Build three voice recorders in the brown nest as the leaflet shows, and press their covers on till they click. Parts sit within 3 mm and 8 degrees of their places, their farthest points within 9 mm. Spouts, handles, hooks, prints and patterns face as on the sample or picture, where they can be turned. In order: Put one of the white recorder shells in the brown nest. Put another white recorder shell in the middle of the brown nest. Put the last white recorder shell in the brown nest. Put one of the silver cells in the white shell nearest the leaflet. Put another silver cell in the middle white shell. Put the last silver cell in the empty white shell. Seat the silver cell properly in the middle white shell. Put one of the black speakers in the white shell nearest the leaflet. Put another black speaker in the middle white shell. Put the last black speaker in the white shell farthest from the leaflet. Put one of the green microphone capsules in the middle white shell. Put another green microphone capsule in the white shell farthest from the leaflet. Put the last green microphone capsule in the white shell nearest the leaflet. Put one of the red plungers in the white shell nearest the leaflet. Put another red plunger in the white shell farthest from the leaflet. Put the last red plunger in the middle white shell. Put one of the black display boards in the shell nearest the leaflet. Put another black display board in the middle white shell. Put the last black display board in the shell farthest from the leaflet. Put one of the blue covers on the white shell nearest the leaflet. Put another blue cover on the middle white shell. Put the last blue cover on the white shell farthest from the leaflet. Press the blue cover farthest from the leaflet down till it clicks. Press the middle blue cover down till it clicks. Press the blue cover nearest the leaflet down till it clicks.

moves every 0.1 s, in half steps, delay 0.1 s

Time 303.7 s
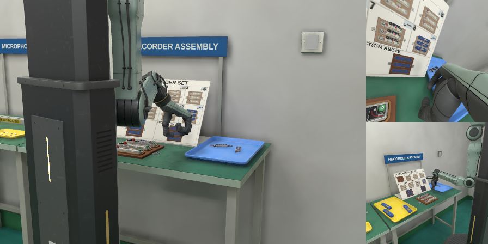C511 R494588607499600501591500542012t522534628i523579630m508552589r487548580e460542505

R504500499498504498500
R500500500
hold
hold
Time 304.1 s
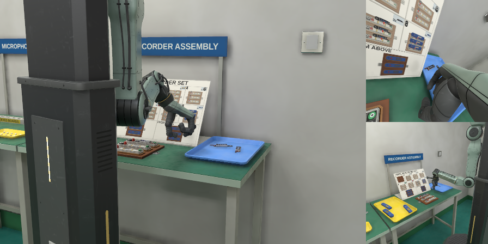C511 R496588606500600500593500537012t522534628i523579630m508552589r487548580e460542506

R500502500
Re500494500
Re500482498
Re500472498
Re499468496
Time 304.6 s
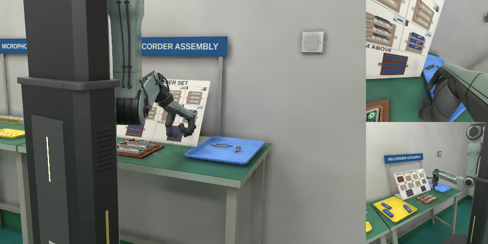C511 R496588606500600500593500538012t522534628i523579630m508552589r487548580e460541506

Re501466496
Re500466498
Re500470498
R500498500e500478500
